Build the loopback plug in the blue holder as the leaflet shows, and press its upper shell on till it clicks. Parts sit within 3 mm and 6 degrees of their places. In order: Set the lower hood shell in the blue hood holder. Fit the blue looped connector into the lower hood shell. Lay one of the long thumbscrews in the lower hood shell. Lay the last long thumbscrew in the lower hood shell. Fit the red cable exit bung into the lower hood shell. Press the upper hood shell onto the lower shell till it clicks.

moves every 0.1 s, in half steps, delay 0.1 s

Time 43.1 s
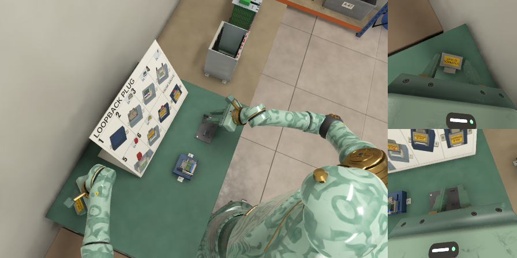C568 R538749368432568528538500593026e647721348 L421759279449581472452500588057e462694225

R506514509e505500497
R502506502e502500498
Re500502500
hold
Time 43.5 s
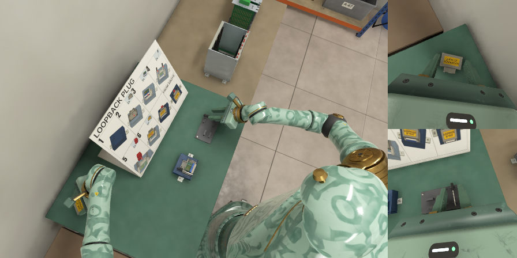C568 R540752371432568528538500593026e649720348 L421759279449581472452500588057e462694225

hold
hold
hold
hold
R481506506500500498489
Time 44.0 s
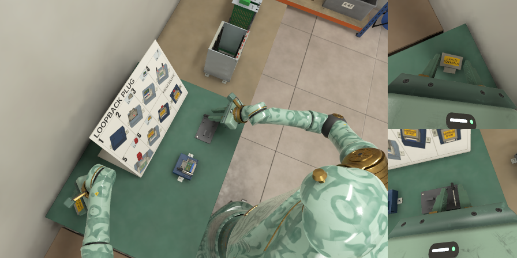C568 R540752371432568528538500593026e649721348 L421759279449581472452500588057e462694225

R462514512
R460518515
R472518510
R487514505
